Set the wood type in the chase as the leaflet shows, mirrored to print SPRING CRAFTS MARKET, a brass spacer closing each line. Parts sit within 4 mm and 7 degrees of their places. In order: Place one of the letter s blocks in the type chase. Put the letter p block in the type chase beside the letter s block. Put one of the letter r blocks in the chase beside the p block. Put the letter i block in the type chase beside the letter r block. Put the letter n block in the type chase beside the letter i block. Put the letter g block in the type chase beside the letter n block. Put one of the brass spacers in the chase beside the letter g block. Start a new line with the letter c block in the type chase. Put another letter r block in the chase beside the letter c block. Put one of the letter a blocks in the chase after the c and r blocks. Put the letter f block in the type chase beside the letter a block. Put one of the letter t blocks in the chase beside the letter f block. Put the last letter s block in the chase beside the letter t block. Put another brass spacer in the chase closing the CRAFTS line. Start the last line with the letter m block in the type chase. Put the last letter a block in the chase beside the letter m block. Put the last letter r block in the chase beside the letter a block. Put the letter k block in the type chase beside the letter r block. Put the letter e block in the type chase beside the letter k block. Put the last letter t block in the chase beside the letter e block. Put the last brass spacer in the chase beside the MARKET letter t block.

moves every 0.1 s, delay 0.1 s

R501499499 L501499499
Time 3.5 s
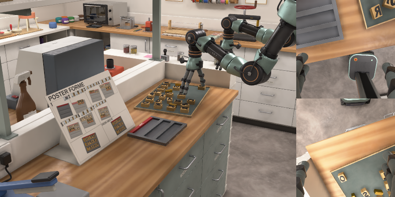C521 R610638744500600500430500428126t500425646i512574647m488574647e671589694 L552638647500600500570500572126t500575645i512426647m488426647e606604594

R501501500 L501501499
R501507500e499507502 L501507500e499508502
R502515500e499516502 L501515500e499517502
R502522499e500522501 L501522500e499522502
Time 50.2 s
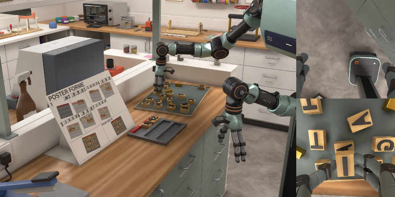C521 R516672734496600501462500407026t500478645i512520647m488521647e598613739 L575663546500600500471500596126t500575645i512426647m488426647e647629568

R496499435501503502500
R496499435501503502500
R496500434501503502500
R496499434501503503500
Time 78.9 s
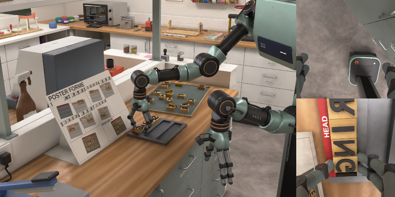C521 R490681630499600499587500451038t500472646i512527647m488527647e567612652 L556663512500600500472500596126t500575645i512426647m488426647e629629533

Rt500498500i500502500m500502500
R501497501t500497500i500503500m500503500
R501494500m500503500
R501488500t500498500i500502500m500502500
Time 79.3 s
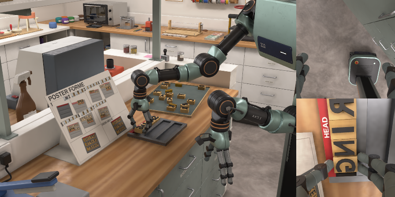C521 R490681630499600499587500451042t500470646i512529647m488529647e567612652 L556663512500600500472500596126t500575645i512426647m488426647e629629533

R502484501500501500500m500501500
R503483504500505500500
R505485508500509500500
R509490514500517500500
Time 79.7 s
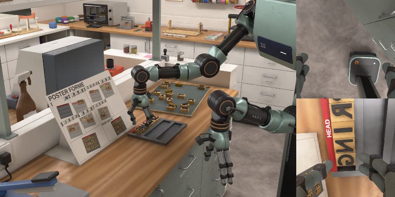C521 R490675631499600499585500448046t500468646i512531647m488531647e568613653 L556663512500600500472500596126t500575645i512426647m488426647e629629533

R513496521500525500500
R516499528500533500500
R519499534500539500500
R521499536500543499500
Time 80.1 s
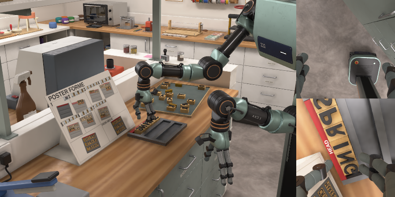C521 R495673639499600500563500422046t500468646i512531647m488531647e573619659 L556663512500600500472500596126t500575645i512426647m488426647e629629533

R522499536500544499500
R522499537500545500500
R521499536500544500500
R521499537500545499500
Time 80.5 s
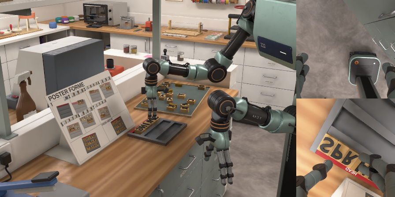C521 R504673654499600500504500400046t500468646i512531647m488531647e581625672 L556663512500600500472500596126t500575645i512426647m488426647e629629533

R521499536500544499500
R521500537500545500500
R521499537500545500500
R521499537500545500500
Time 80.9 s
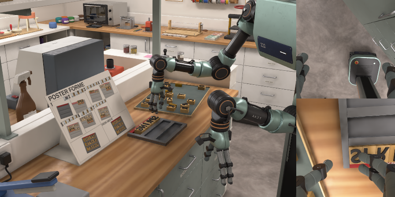C521 R512673669499600500443500418046t500468646i512531647m488531647e589626688 L556663512500600500472500596126t500575645i512426647m488426647e629629533

R521499537500545500500
R521499536500544500500
R522499536500545500500
R521499536500544500500
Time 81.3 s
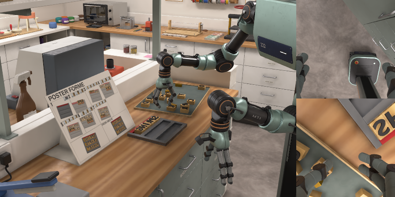C521 R521673685500600501405500469046t500468646i512531647m488531647e597620707 L556663512500600500472500596126t500575645i512426647m488426647e629629533

R520499535500543500500
R518499530499537500500
R515498523499530500500
R511498516500521500500
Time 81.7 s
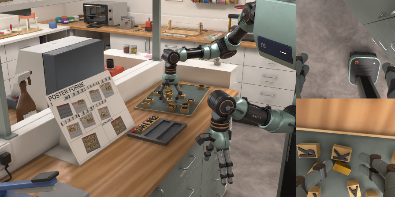C521 R529673699500600500404500529046t500468646i512531647m488531647e604607726 L556663512500600500472500596126t500575645i512426647m488426647e629629533

R507499510500514500500
R503499505500507500500
R502499502
hold
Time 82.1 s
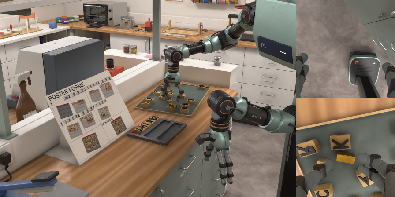C521 R532673704500600500413500549046t500468646i512531647m488531647e606600732 L556663512500600500472500596126t500575645i512426647m488426647e629629533

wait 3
R501498499
hold
hold
R502499499
hold
R501500499t500498500i500502500m500502500
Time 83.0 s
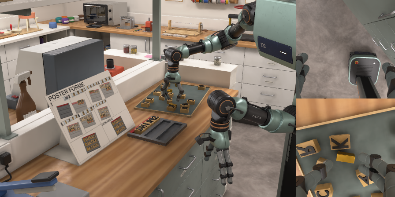C521 R532673704500600500413500550046t500468646i512531647m488531647e606600732 L556663512500600500472500596126t500575645i512426647m488426647e629629533

R501506500
R502512500500501501500
R502515500
R502514499
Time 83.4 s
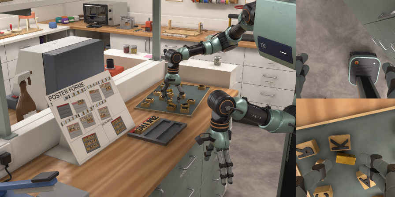C521 R532676704500600500413500550049t500467646i512532647m488532647e606602730 L556663512500600500472500596126t500575645i512426647m488426647e629629533

R501512499
R501508500
R501503500500500500500
hold
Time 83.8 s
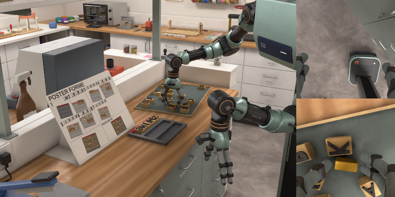C521 R532681704500600500414500550049t500466646i512533647m488532647e607607727 L556663512500600500472500596126t500575645i512426647m488426647e629629533

hold
R502499499t500505500i500495500m500496500
R502500499t500506500i500494500m500495500
Rm500495500
Rt500506500i500494500m500495500
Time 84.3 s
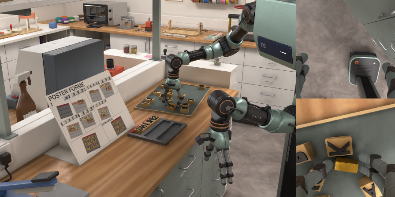C521 R532681704500600500414500550043t500470646i512530647m488530647e608607727 L556663512500600500472500596126t500575645i512426647m488426647e629629533

R501499500t500505500i500495500m500495500
Rt500503499i500498499m500498499
R501497500t500507497i500496498m500494498
R501494500t500512495i500493497m500490497
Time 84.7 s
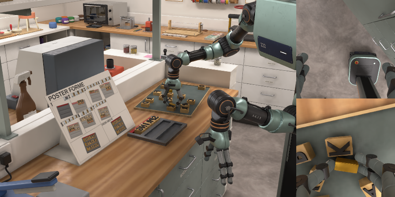C521 R532682704500600500414500550036t500473646i512524647m488528647e608607727 L556663512500600500472500596126t500575645i512426647m488426647e629629533

R501489500t500513496i500493498m500489497
R501484500i500494499m500487497
R501481499m500486497
R501481498i500497500m500484497
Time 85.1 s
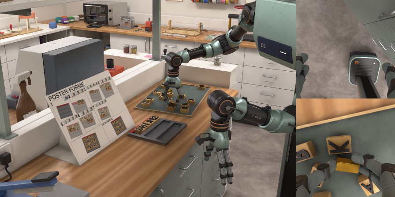C521 R532678704500600500414500550030t500477644i512517644m488529647e607604729 L556663512500600500472500596126t500575645i512426647m488426647e629629533

R499484494m500484496
R495487489500499500500
R489493480501498501500
R485497470501497501500t500509498i500501500m500486497
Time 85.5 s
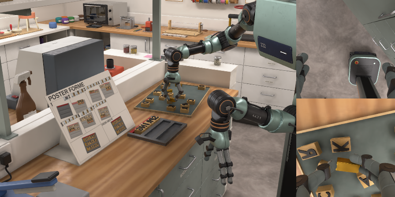C521 R531672702500600500413500550028t500477645i512515644m488529647e605602730 L556663512500600500472500596126t500575645i512426647m488426647e629629533

R479499459501496502500t500508498m500487497
R475499452502495502500m500486497
R473498447502495503500t500508498i500501500m500487497
R472498445502495503500t500507498
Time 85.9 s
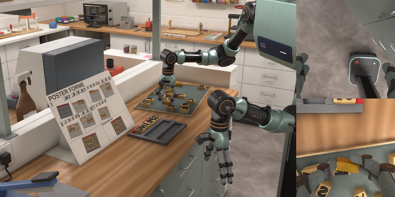C521 R522672687498600502411497545029t500477645i512515644m488529647e599619710 L556663512500600500472500596126t500575645i512426647m488426647e629629533

R471499443502494503500m500486497
R471499445502494503500i500501501
R471498447502495503500
R473498450502495503500
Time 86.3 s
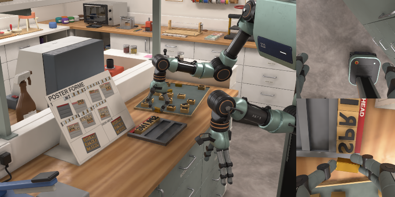C521 R509672664494600504408493538030t500476645i512516644m488529647e589628681 L556663512500600500472500596126t500575645i512426647m488426647e629629533

R477499456502495503500m500488497
R482499465501496502500m500489498
R488498477t500506499i500501500
R493498485500499502500
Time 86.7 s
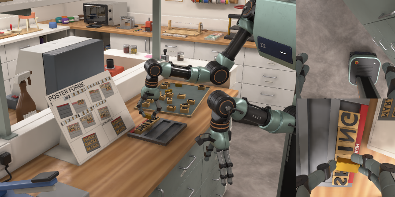C521 R499672645491599506406489531030t500476645i512517645m488529647e581625662 L556663512500600500472500596126t500575645i512426647m488426647e629629533

R498499494m500488497
Rm500489497
Rt500506498i500501500m500491498
hold
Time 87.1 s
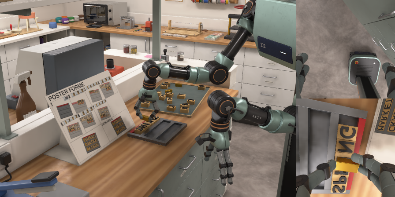C521 R496672641489599506405488530031t500475646i512518645m488528647e579623658 L556663512500600500472500596126t500575645i512426647m488426647e629629533

hold
Rm500490497
R500499501t500507498m500489497
R500499502i500499500
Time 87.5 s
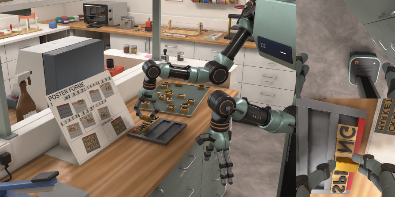C521 R496672641489599506405488530031t500475646i512519645m488528647e579623658 L556663512500600500472500596126t500575645i512426647m488426647e629629533

Rt500508498m500489497
Rm500488497
hold
Rm500489497
B503503500
B512512500
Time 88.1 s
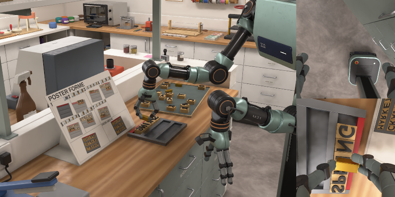C521 R496672641489599506405488530031t500475646i512518645m488528647e579623659 L556663512500600500472500596126t500575645i512426647m488426647e629629533

B524523501
Rt500507498 B532531501
B532531501
B524524501
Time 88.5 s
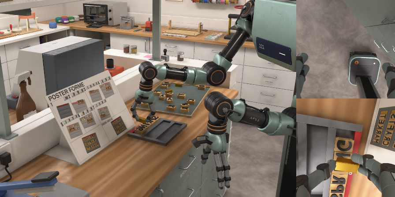C521 R491672632489599505405488530031t500475646i512518645m488528647e573623648 L551662503500600500472500596126t500575645i512426647m488426647e623629523

B512512501
hold
hold
hold
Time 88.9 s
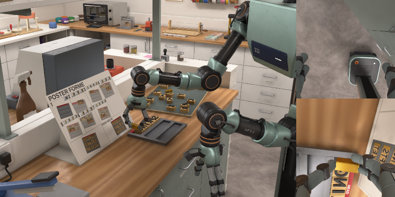C521 R485672620489599507405488530031t500475646i512518645m488528647e569624640 L545664491500600501471499596126t500575645i512426647m488426647e619629514

hold
hold
hold
hold
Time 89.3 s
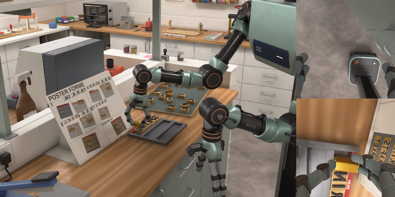C521 R486672623489599506405488530031t500475646i512518645m488528647e569623640 L546663494500600500471500596126t500575645i512426647m488426647e619629515

hold
hold
hold
R502504499501500501500
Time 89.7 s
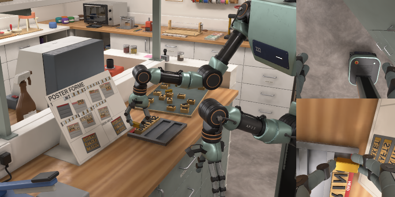C521 R486672622489599506405488530031t500475646i512518645m488528647e569623640 L546663493500600500471500596126t500575645i512426647m488426647e619629515

R503510498502500502500
R503513499502500502500
R502512501
R503508503
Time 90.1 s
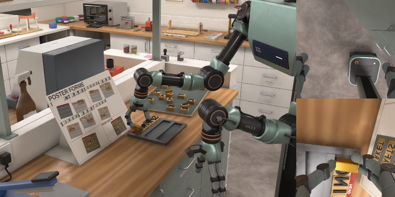C521 R486676622487599508406485530031t500475646i512518645m488528647e571624639 L546663493500600500471500596126t500575645i512426647m488426647e619629515

R503504503
R502504502
R501505501
R502504500499500498500
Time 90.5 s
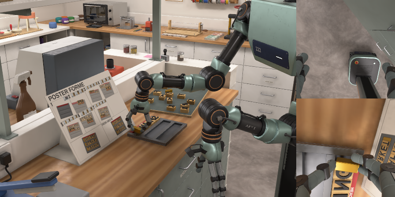C521 R487679623487599508406485530031t500475646i512518645m488528647e572625640 L546663493500600500471500596126t500575645i512426647m488426647e619629515

R502502500498500496500
R500501501495500492500
R498502502494500489500
R498501502495500492500
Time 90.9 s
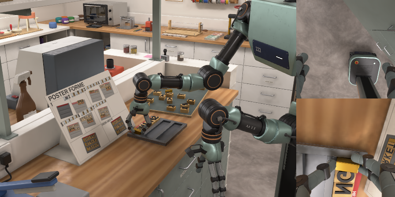C521 R487681623493600505405492530031t500475646i512518645m488529647e569623641 L546663493500600500471500596126t500575645i512426647m488426647e619629515

R500499501
hold
R502498500500500500500t500508498m500489497
R501499500t500506499m500491498
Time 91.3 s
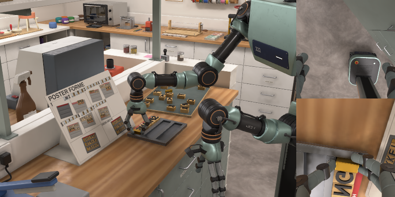C521 R487681623500600500405500530031t500475646i512518645m488528647e564621642 L546663493500600500471500596126t500575645i512426647m488426647e619629515

Rt500502500m500497500
Rt500499500i500501500m500501500
Rt500498500i500502500m500502500
Rt500497499i500504500m500504500
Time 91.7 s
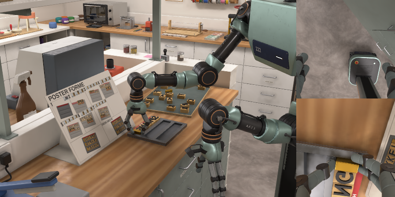C521 R487681623500600500405500530032t500474646i512518645m488529647e564620642 L546663493500600500471500596126t500575645i512426647m488426647e619629515

Rt500496500i500505500m500505500
Rt500495500i500510501m500505500
Rt500497500i500509501m500505500
hold
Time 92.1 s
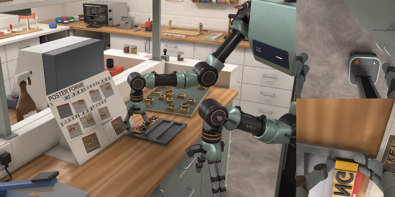C521 R487681623500600500405500530041t500470646i512523645m488533647e564620642 L546663493500600500471500596126t500575645i512426647m488426647e619629515

Ri500504501
hold
R501496500
R501493500i500501500
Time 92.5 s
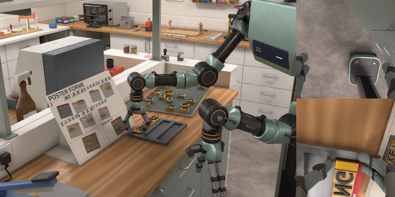C521 R487681623500600500405500530047t500468646i512530647m488535647e564620642 L546663493500600500471500596126t500575645i512426647m488426647e619629515

R501488500m500497500
R502483502500501500500m500495500
R505482506500504500500
R511485510500509500500
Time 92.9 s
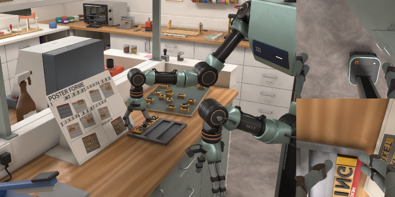C521 R487676623500600500405500531046t500468646i512530647m488533647e564620642 L546663493500600500471500596126t500575645i512426647m488426647e619629515

R518491518500517500500
R525496527500524500500
R533499536500533500500
R540499544500540500500
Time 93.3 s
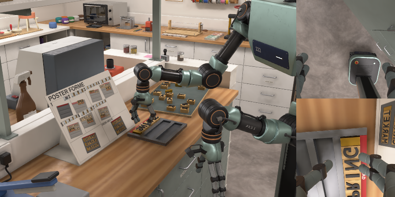C521 R493673630500600500414500551046t500468646i512531647m488531647e570625649 L546663493500600500471500596126t500575645i512426647m488426647e619629515

R543499547500543499500
R544499547500544499500
R543499546500544500500
R542499545501542500500
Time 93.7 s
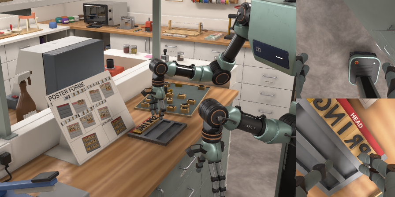C521 R513673651500600500466500594046t500468646i512531647m488531647e586628672 L546663494500600500471500596126t500575645i512426647m488426647e619629515

R536499539500537500500
R529499531500530500500
R520499521500521499500
R513499512500513499500
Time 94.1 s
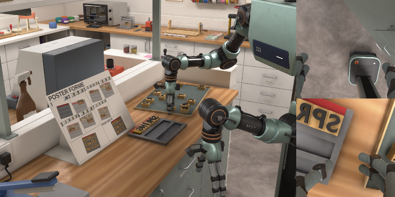C521 R527673667500600501515499599046t500468646i512531647m488531647e598616700 L546663494500600500471500596126t500575645i512426647m488426647e619629515

R507499506500507500500
hold
hold
hold
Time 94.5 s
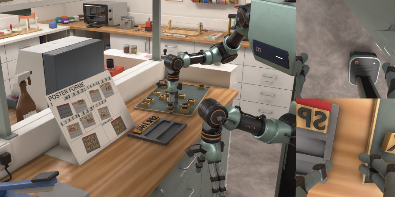C521 R530673669500600500524500597046t500468646i512531647m488531647e600611706 L546663494500600500471500596126t500575645i512426647m488426647e619629515

hold
hold
R501499499
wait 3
B498497498
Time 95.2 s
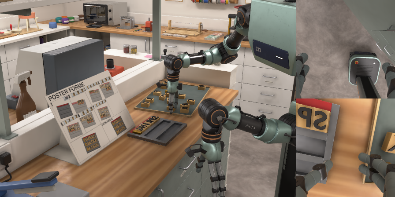C521 R530673669500600501524499597046t500468646i512531647m488531647e600611706 L546663494500600500471500596126t500575645i512426647m488426647e619629515

B491489493
B480478486
B471467480
B464459474
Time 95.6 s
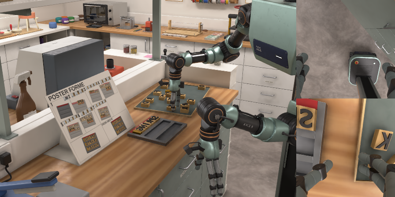C521 R534673677501600501526499596046t500468646i512531647m488531647e605611712 L546664502500600501474499597126t500575645i512426647m488426647e620629520

R503500506 B461456472
B462457473
B467463477
B476473482
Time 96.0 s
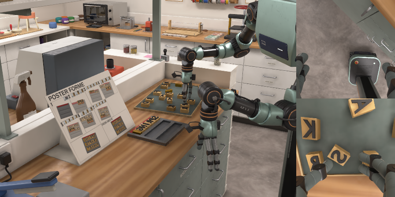C521 R553673711500600500534500594046t500468646i512531647m488531647e624611736 L551662535500600500482500598126t500575645i512426647m488426647e624629544

B486484489
hold
hold
hold
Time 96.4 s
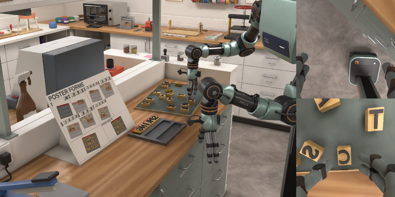C521 R559673719500600500536500593046t500468646i512531647m488531647e634612746 L552662544500600500484500599126t500575645i512426647m488426647e627629554

hold
hold
hold
hold
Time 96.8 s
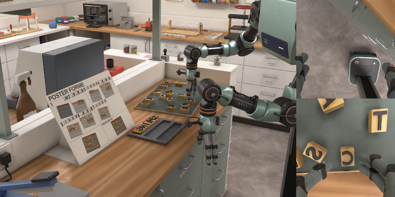C521 R558673718500600501536499593046t500468646i512531647m488531647e633611746 L551663542500600500484500599126t500575645i512426647m488426647e626629554

hold
hold
hold
R502501500t500503500i500497500m500497500
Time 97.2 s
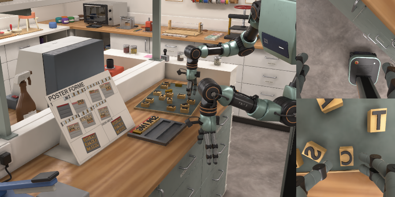C521 R558673719500600500536499593046t500468646i512531647m488531647e633611746 L552663543500600500484500599126t500575645i512426647m488426647e626629554

R504503501i500498500m500498500
R504507501t500507498i500495499m500495499
R503510500t500502500i500499500m500499500
R502513500t500506499i500495499m500495499
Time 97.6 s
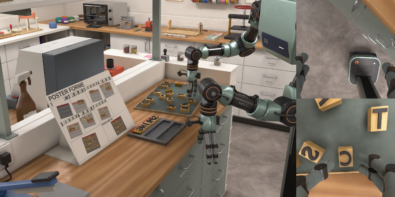C521 R559675719500600500536500593038t500473645i512528646m488528646e634612745 L552663543500600500484500599126t500575645i512426647m488426647e626629554

R501515499499500500500t500499501i500499501m500499501
R501513500t500503500i500497500m500497500
R501510499t500498500i500501500m500500501
R501505500t500498500i500501500
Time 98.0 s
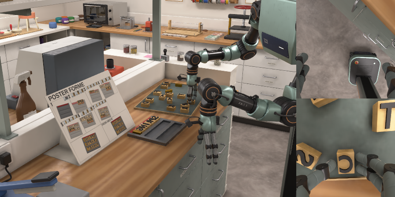C521 R559681719500600499536500593034t500475645i512525647m488526647e635615742 L552663543500600500484500599126t500575645i512426647m488426647e626629554

Rm500501500
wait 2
R501500499t500504500i500495500m500495500
hold
R501500500t500504500m500495500
